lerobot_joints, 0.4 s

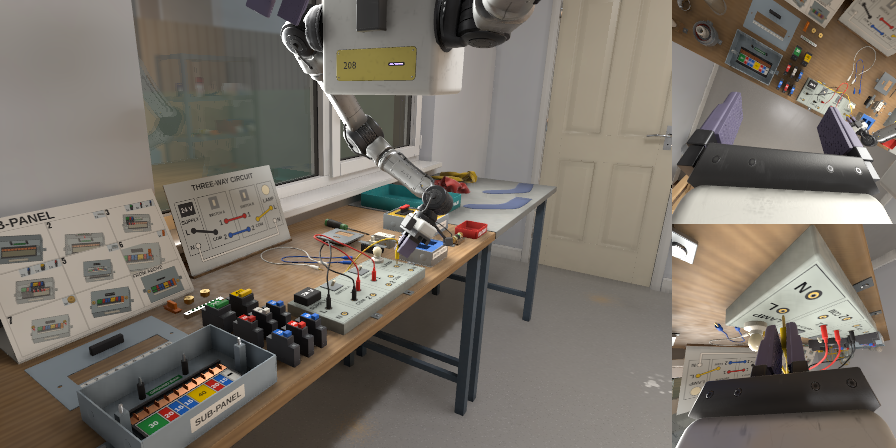R joints -42 -1 -62 79 -74 -83 123, -70 16 877, 45 -38 -81, 62 79 -2, 10. L joints 104 35 -84 112 -76 71 4, 468 40 1447, 12 -43 -89, -96 -27 0, 94. Torso joints 769. Base. Camera 1057 553 1336, -79 -54 -29, -56 83 0
{"right_j1.pos": -42.0, "right_j2.pos": -1.3, "right_j3.pos": -62.2, "right_j4.pos": 79.1, "right_j5.pos": -74.0, "right_j6.pos": -82.9, "right_j7.pos": 122.6, "right_grip.pos": 11, "left_j1.pos": 103.7, "left_j2.pos": 35.0, "left_j3.pos": -84.4, "left_j4.pos": 111.9, "left_j5.pos": -76.1, "left_j6.pos": 71.4, "left_j7.pos": 4.2, "left_grip.pos": 100, "t1.pos": 768.7, "forward.pos": 0.0, "left.pos": 0.0, "turn_left.pos": 0.0}

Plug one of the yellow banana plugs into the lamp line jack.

{"right_j1.pos": -40.6, "right_j2.pos": -2.2, "right_j3.pos": -61.7, "right_j4.pos": 75.2, "right_j5.pos": -74.0, "right_j6.pos": -81.9, "right_j7.pos": 125.0, "right_grip.pos": 0, "left_j1.pos": 103.7, "left_j2.pos": 35.0, "left_j3.pos": -84.4, "left_j4.pos": 111.9, "left_j5.pos": -76.1, "left_j6.pos": 71.5, "left_j7.pos": 4.2, "left_grip.pos": 100, "t1.pos": 768.7, "forward.pos": -0.2, "left.pos": 0.0, "turn_left.pos": 0.0}
